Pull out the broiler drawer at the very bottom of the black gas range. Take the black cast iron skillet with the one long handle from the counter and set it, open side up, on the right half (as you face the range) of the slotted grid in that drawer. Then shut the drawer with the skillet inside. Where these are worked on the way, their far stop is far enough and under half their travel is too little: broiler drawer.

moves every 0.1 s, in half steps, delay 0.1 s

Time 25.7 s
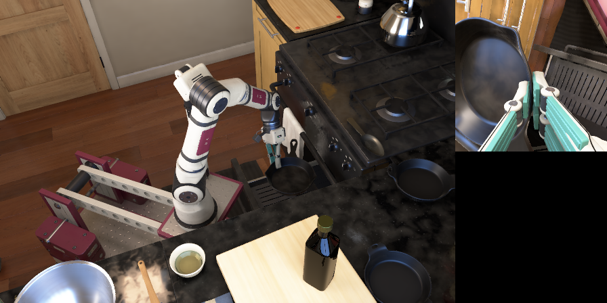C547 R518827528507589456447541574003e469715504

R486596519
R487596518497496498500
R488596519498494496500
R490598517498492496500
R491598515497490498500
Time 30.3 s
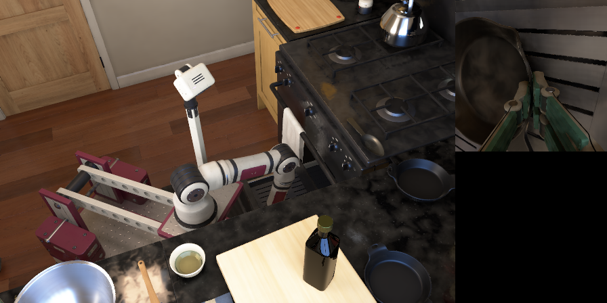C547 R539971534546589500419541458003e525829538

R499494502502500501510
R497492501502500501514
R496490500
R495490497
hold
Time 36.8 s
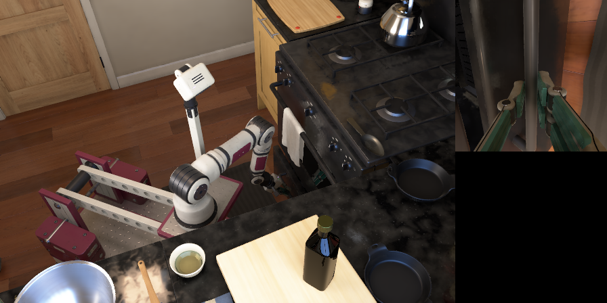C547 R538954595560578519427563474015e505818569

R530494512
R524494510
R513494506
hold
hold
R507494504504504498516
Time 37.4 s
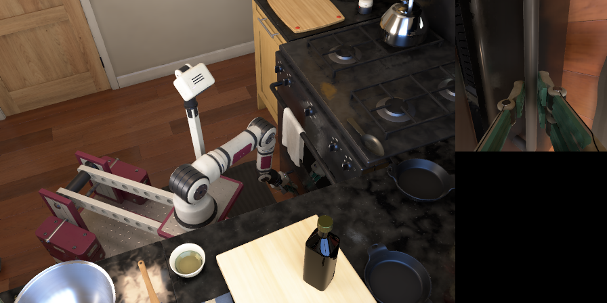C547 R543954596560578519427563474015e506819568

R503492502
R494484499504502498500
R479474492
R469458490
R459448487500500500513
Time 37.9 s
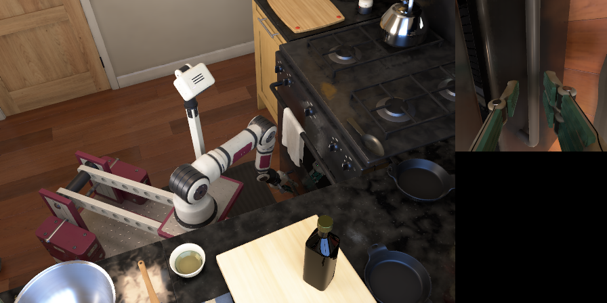C547 R541950596561577520427564476032e506817568

R451438484e490440513
R447432484500500500513
R449434483
R456440484500502500505
R465456488
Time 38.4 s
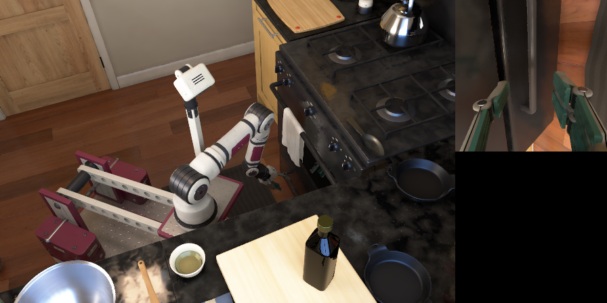C547 R528934592561577520427564476058e504801569

R475468494
R488484497
hold
hold
hold
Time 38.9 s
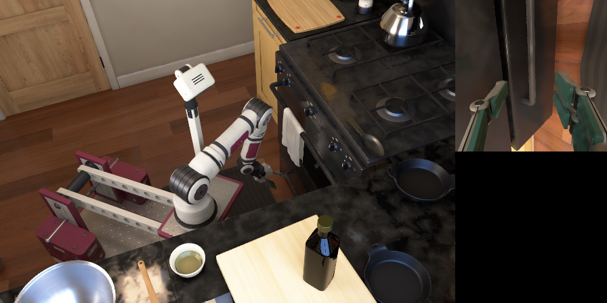C547 R524929590561577520427564476060e503794570

hold
hold
hold
hold
hold
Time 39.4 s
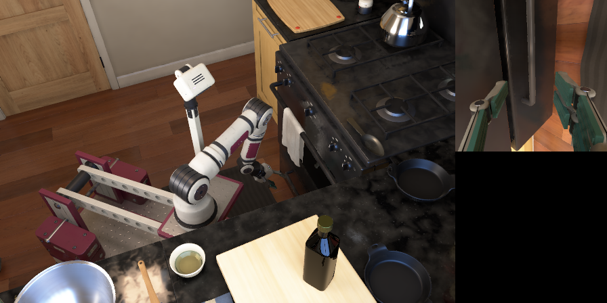C547 R524929590561577520427564476060e503795570

hold
hold
hold
hold
hold
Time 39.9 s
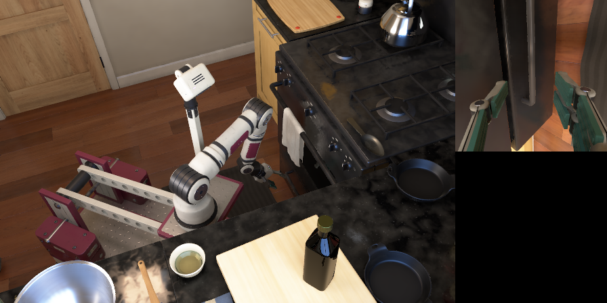C547 R524929590561577520427564476060e503795570

done
